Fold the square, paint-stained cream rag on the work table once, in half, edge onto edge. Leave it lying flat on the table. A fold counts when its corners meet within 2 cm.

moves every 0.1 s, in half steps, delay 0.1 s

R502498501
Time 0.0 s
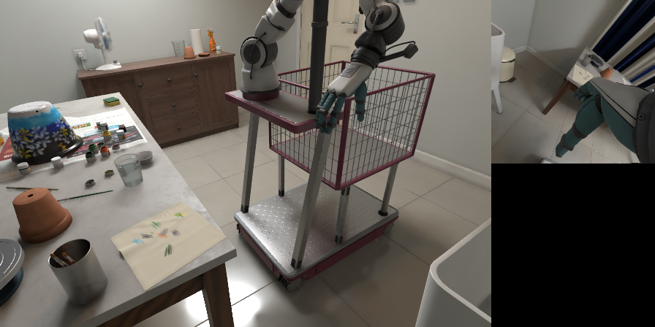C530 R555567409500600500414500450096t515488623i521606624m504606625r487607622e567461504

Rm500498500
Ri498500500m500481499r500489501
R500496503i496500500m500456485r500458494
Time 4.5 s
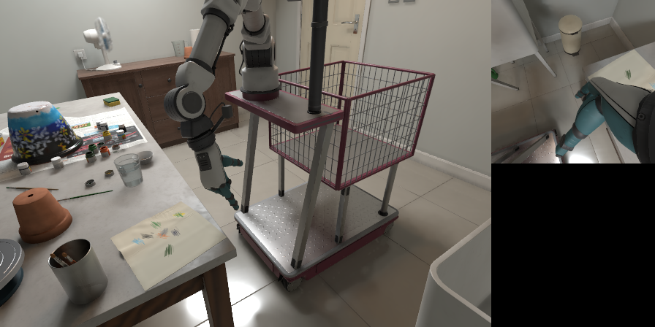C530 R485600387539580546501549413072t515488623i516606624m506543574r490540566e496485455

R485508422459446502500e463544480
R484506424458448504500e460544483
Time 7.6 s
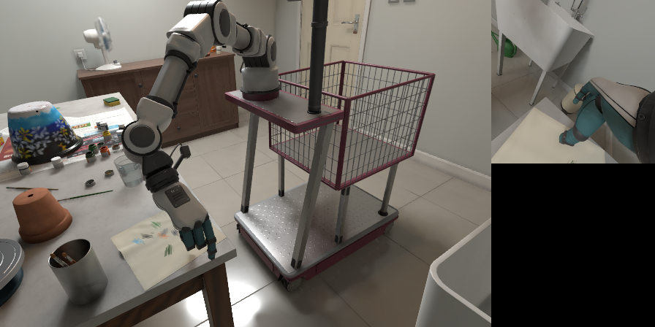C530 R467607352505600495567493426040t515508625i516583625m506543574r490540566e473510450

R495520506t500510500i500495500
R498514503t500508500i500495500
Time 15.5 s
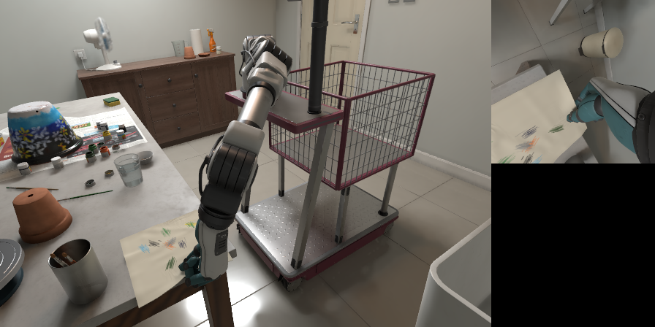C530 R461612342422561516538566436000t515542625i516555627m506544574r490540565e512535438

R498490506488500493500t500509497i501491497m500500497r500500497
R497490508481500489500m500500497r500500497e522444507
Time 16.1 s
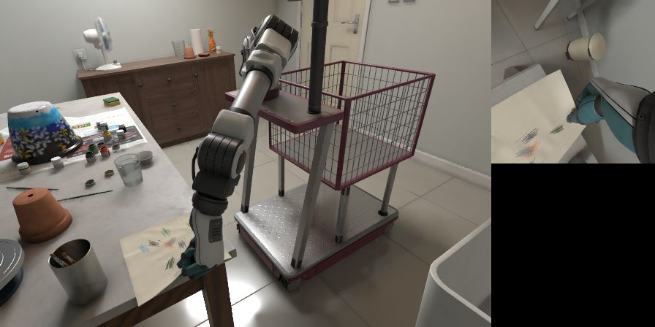C530 R461611343430571502545547424000t515542626i516555626m506544568r490541561e513516441

R496494509469500482500
R496494509469500482500
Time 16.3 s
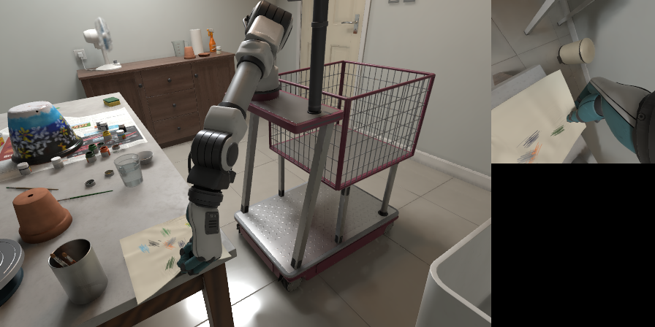C530 R460611344435576494548535419000t515542626i516555627m506544568r490541561e507508443

R496498509470500480500
R495496511470500480500t501509497i502490497
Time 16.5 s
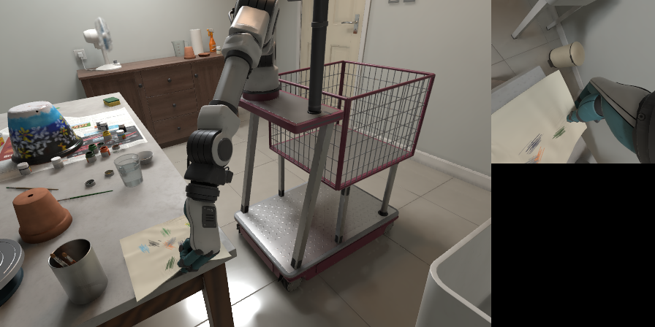C530 R460611344441579483550519415000t515542626i516555627m506544568r490541561e494503446

R496496509470500480500t501510497i502489497m500500499r500500499
R494494508470500480500i502488497m500500498
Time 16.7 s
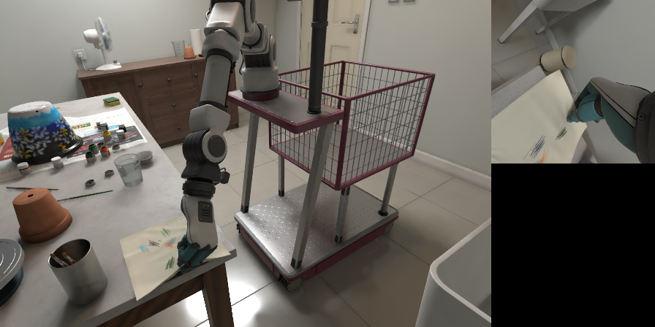C530 R460611345446580475551507414000t515542626i516555627m506544568r490541560e478501451

R494494508470498480500t501512496i502488496r500501498
R494494508467498481500i502488496m500500498r500501498e345568560
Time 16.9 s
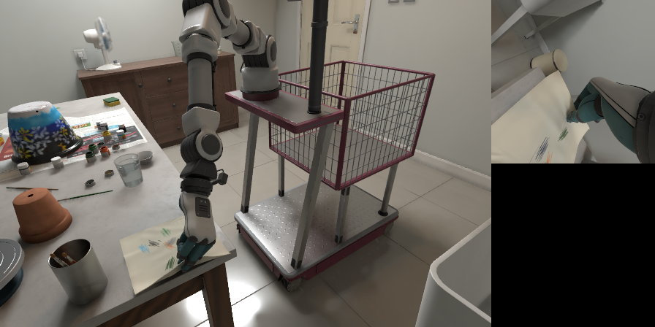C530 R460611345452581466551494414000t515542626i517555627m506544567r490541559e462505456

R492494511467500481500e357584564
R489496515470500480500m500501498e378592562
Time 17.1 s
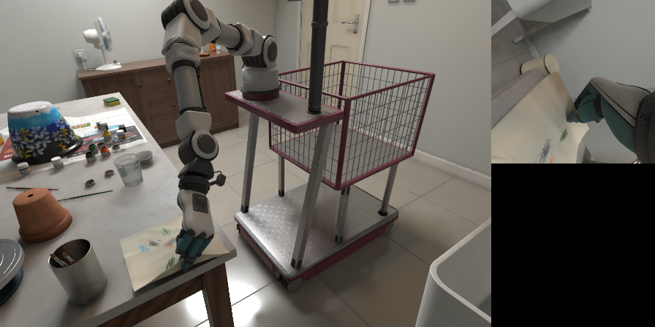C530 R460610346456579458550484415000t515542626i517555627m506544566r490542558e447512463

R485496521475498484500r500500499e406574558
R478494533e433540550
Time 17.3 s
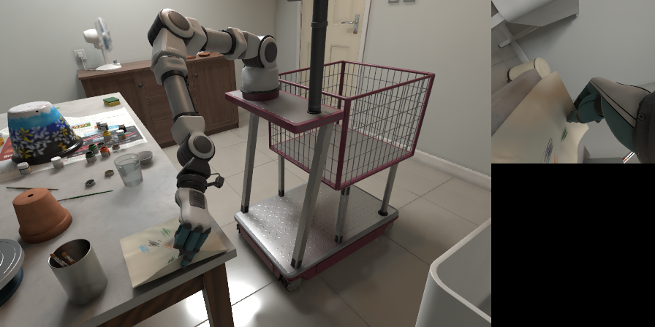C530 R458609348461577449548470418000t515542626i517555627m506545565r490542558e438520469

R479492539498500499500
R481494536511500505500
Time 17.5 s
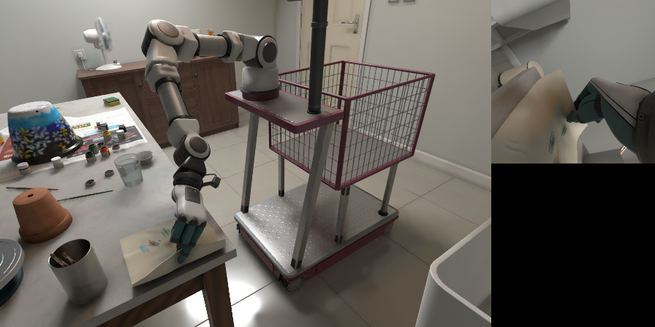C530 R456608351462576448548468419000t515542626i517555627m506545564r490542557e434520473

R481498533517500510500
R481498533517500510500
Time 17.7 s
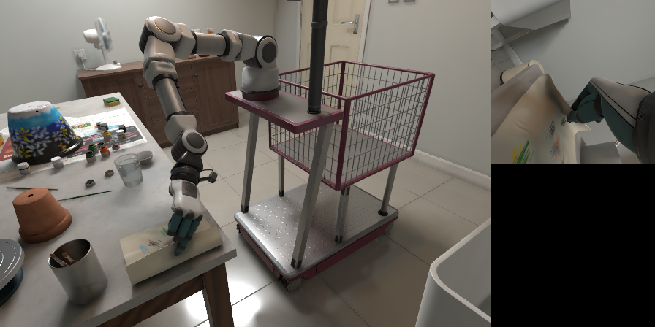C530 R454608354460578451549473417000t515542626i517555627m506545564r490542557e436513473

R478496536516500509500
R479496539516500509500
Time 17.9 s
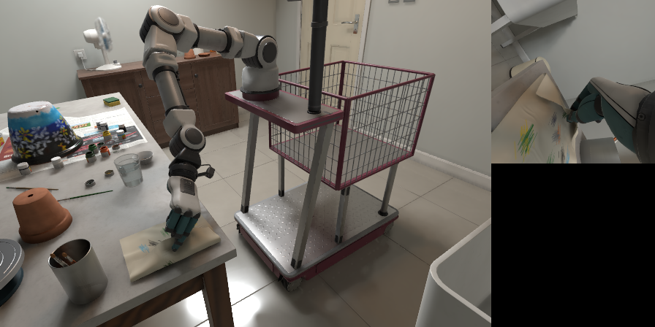C530 R452608358457579456550480416000t515542626i517555627m506545564r490542557e438508473

R480496537516500509500
R480498537514500508500
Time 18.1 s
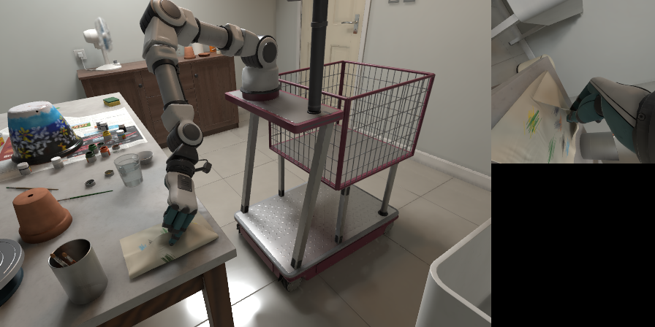C530 R449608362455580460551486415000t515542626i517555627m506545564r490542557e440503474

R478498536512500507500
R480498535512500507500
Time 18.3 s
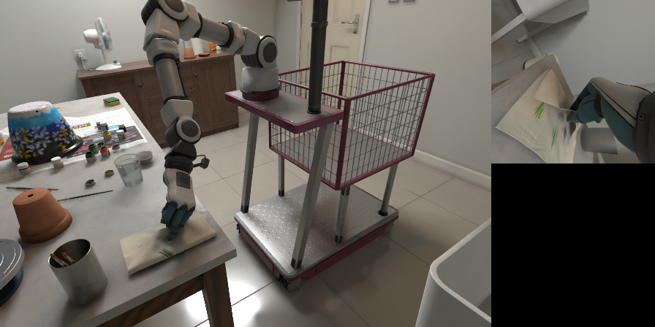C530 R447608367453580464551492414000t515542626i517555627m506545564r490542557e441499474

R482498531510500507500
R486500529506500505500
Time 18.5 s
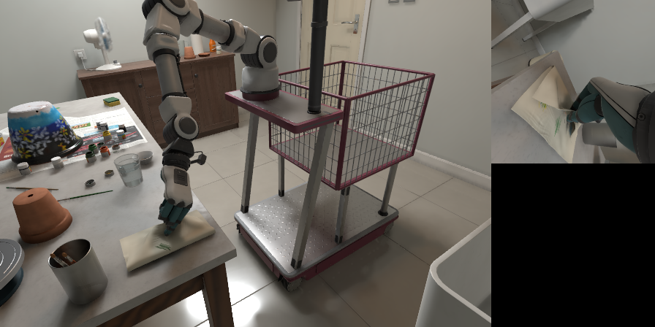C530 R444608371450581468551497414000t515542626i517555627m506545564r490542557e443496475

R487504525505500504500e493496510
R489504522
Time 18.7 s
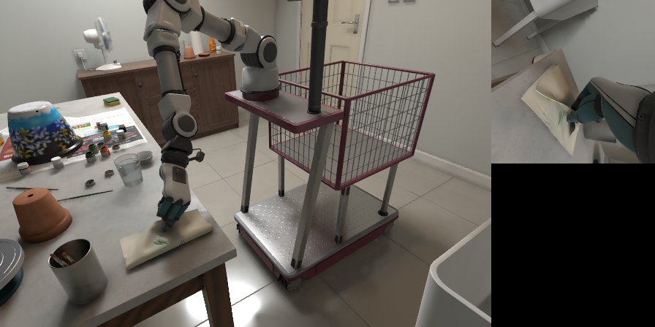C530 R443609374449580469551499414000t515542626i517555627m506545564r490542557e442495476

R491504519
R494502515
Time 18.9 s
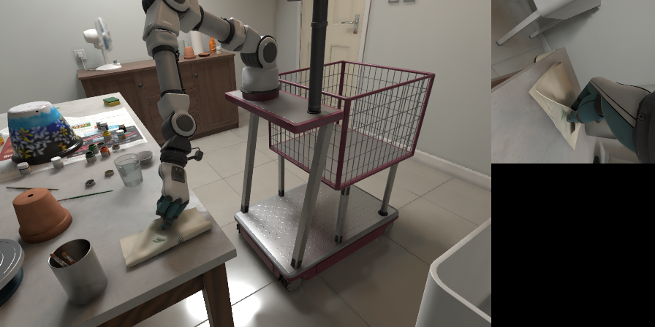C530 R442610375449580469551500414000t515542626i517555627m506545564r490542557e441495477

R497502508503500500500
hold
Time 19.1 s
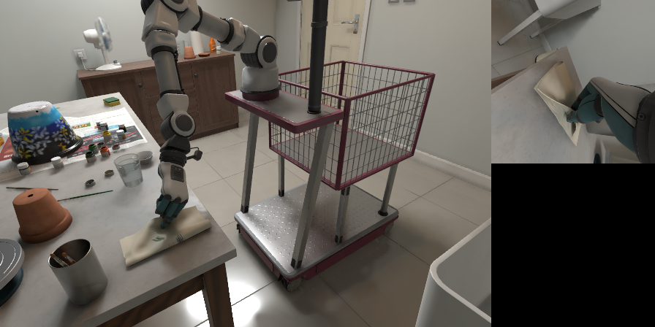C530 R441610377449581470551500414000t515542626i517555627m506545564r490542557e441495477

hold
hold
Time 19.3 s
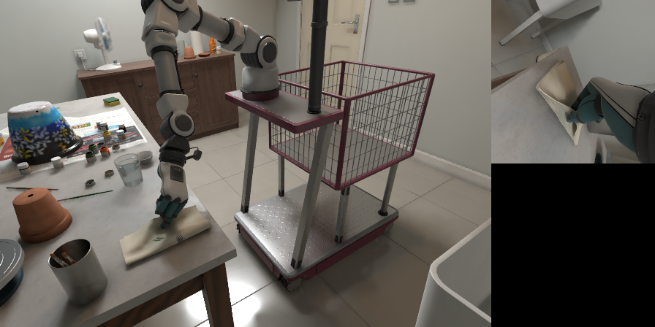C530 R441610377449581470551501414000t515542626i517555627m506545564r490542557e441495477

hold
R499496504t501509497i501490497m500499501r500500501
R498496506t500496500i499502500m500499504r500499504
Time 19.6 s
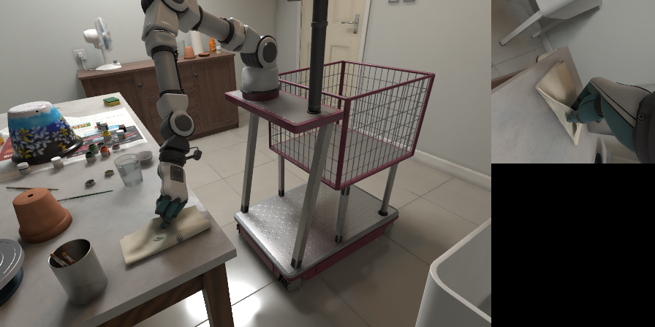C530 R441610377449581470551501414000t515542626i517555627m506545565r490542557e441495477

R498498506t500482500i498515500m500500506r500498507
R498498506t501482499i498520499m500500506r500498507
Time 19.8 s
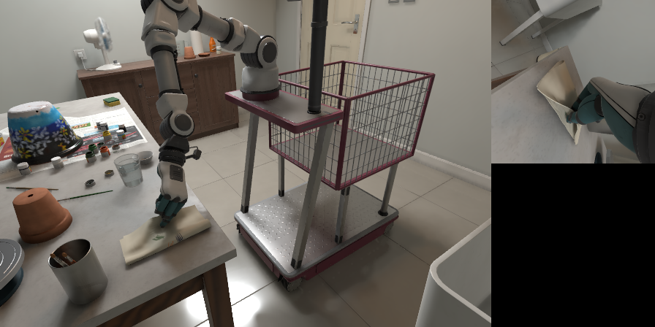C530 R441610377449581470551501414000t515537626i516557627m506544568r490541561e441495478

R498496506t500481498i499519498m500500506r500499505
R497494508t500490499i500510499m500500502
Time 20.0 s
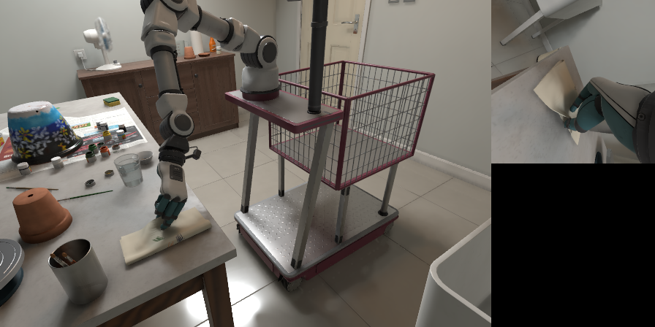C530 R440610378449581470551501414018t515524625i515571626m506544572r490540565e440495478

R497494508i500503500m500500502
R498492506m500500501
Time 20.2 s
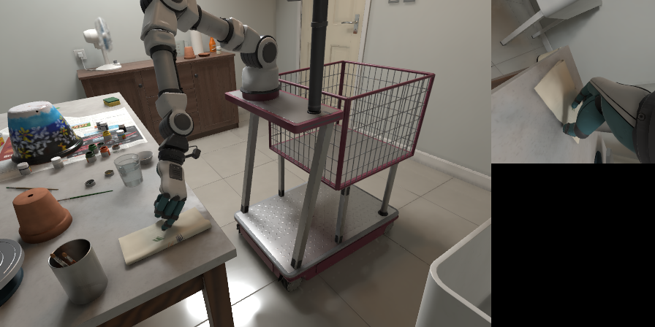C530 R440610379449581470551501414025t515519625i515575626m506544573r490540566e440495479

R501482506502502501500
R502472504
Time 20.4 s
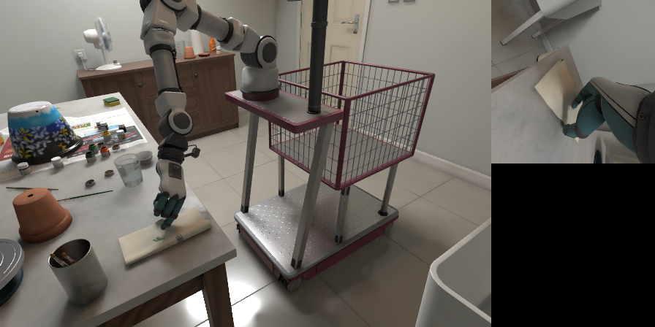C530 R440609379449581471551501414025t515519625i515574626m506544574r490540566e441493479

R506458502505500504500
R509446501508500506500
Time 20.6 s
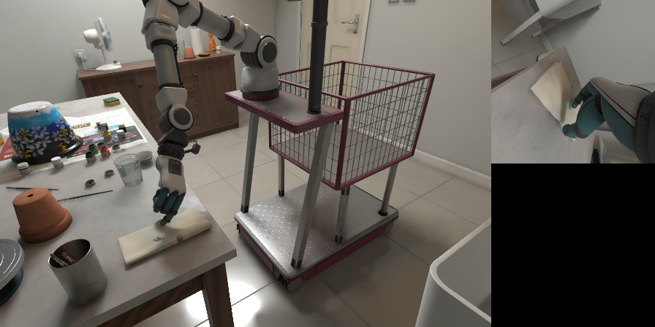C530 R440604379448581473551504414025t515519625i515574626m506544574r490540566e444489479

R524434498510500507500
R531430498511500508500
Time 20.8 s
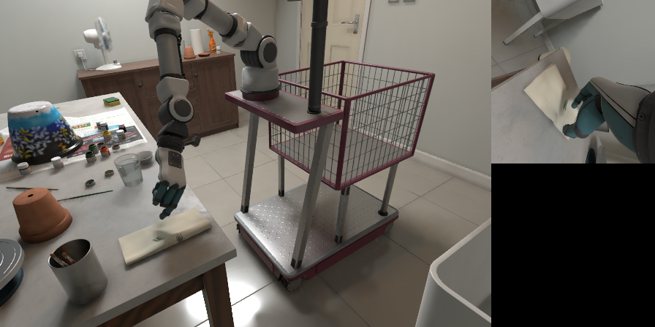C530 R442597379446580475551508414025t515519625i515574626m506544574r490540566e451482478

R540428497512500507500
R544432495512502507500
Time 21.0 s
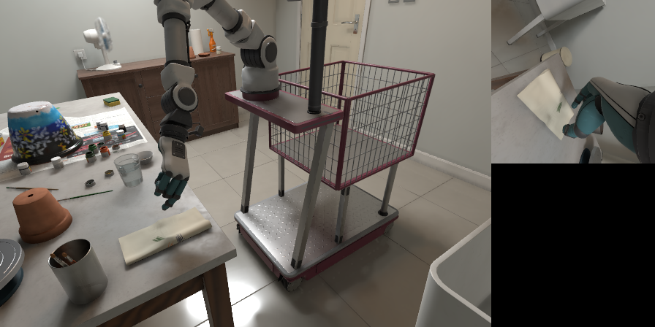C530 R445591379444580478551512415025t515519625i515574626m506544574r490540566e462474477

R548438495512502507500
R554440494511500508500
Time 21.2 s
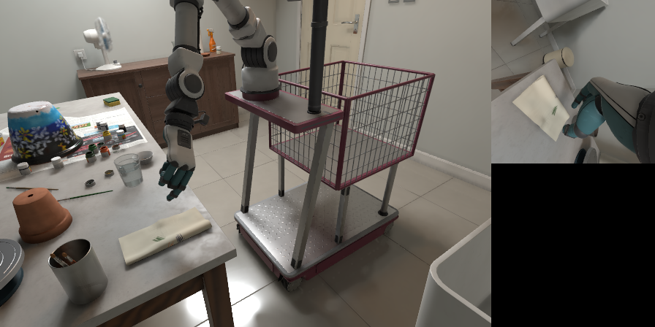C530 R450585379442580482550517415025t515519625i515574626m506544574r490540566e475468475

R549448494510500507500
R546456494510500507500
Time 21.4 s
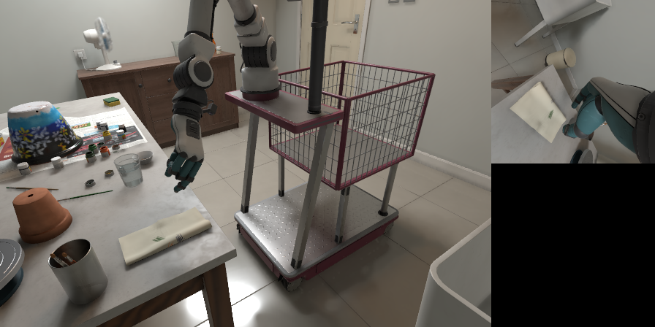C530 R456579378440579485550521416025t515519625i515574626m506544574r490540566e488464474

R535468496508500506500
R527476497505500504500
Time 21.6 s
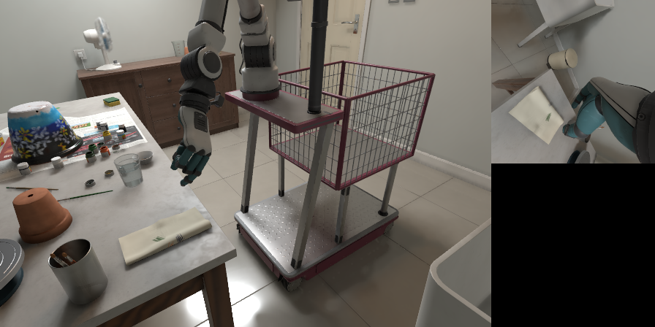C530 R460575377439578487549525417025t515519625i515574626m506544574r490540566e498463473

R512488501
R504494501
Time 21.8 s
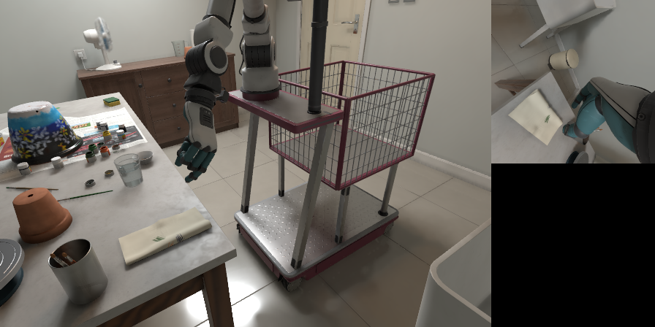C530 R461575377439578488549526417025t515519625i515574626m506544574r490540566e501463473

hold
hold
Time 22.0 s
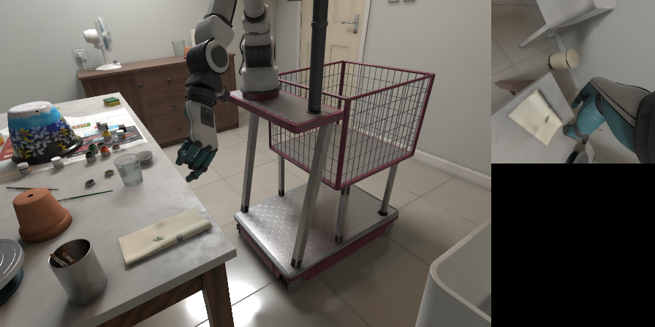C530 R461575377439578488549526417025t515519625i515574626m506544574r490540566e501463473

hold
R502496501
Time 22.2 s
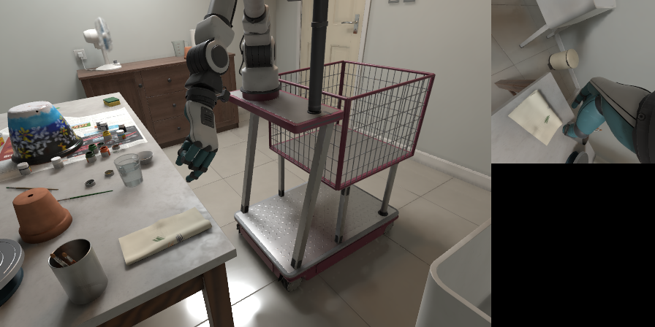C530 R461575377439578488549526417025t515519625i515574626m506544574r490540566e501463473

hold
hold
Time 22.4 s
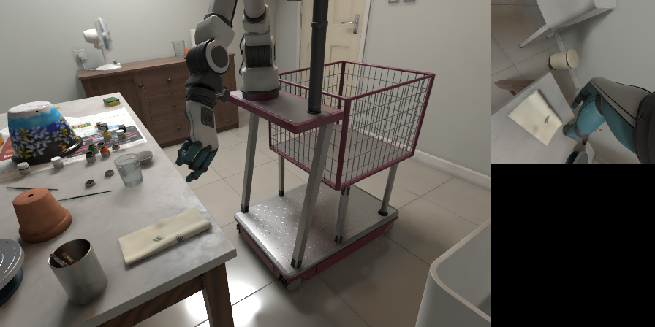C530 R461575377439578488549526417025t515519625i515574626m506544574r490540566e501463473

hold
hold
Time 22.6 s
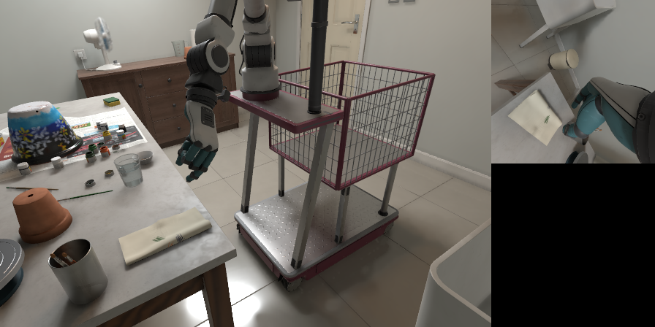C530 R461575377439578488549526417025t515519625i515574626m506544574r490540566e501463473

hold
hold
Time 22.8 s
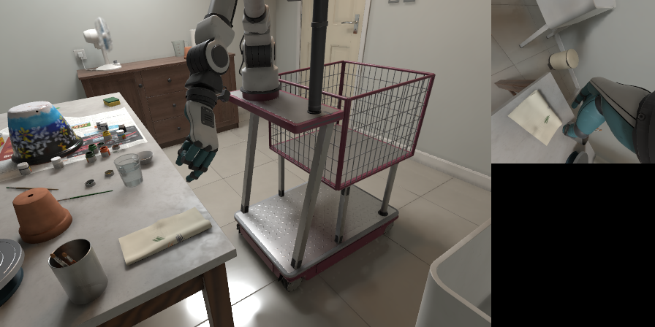C530 R461575377439578488549526417025t515519625i515574626m506544574r490540566e501463473

done
